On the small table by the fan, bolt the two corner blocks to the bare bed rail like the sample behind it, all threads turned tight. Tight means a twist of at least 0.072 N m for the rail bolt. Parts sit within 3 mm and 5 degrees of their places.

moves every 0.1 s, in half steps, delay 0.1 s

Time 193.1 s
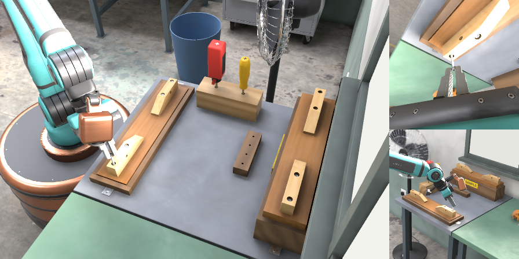C547 R444677394529586458582500557008

R498530500
R498528500
R498520500
R498512500
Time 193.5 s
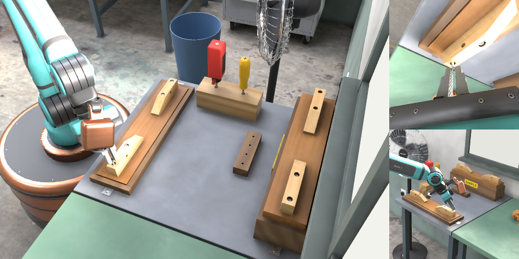C547 R444682393529586458582500557008

hold
R498500502
hold
hold
R498498502500500500512
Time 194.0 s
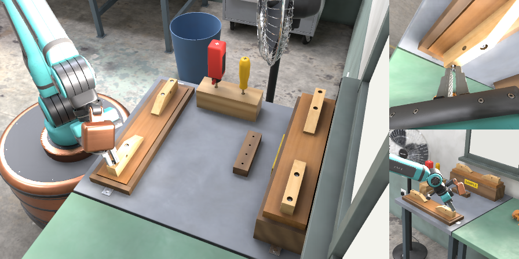C547 R444683393529586458582500557008

hold
hold
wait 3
R509474510500498500500
R518452525502496500504
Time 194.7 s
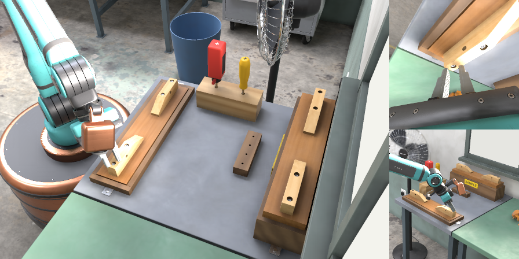C547 R444683393529586458582500557020

R540430550502490502500
R559424577505486503507
R576424598505480505500
R584428606507478505507
